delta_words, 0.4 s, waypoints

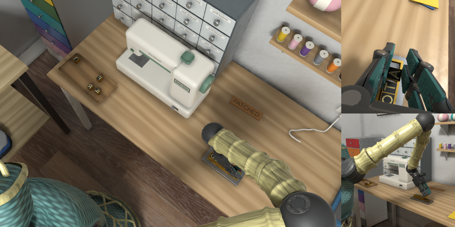R 339 1208 244, 54 73 -42, -61 0 -79, 23. Camera 1286, 5 93 37, 100 -6 0

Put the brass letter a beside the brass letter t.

R left 1 down 16 away 2 ccw 1 close 9
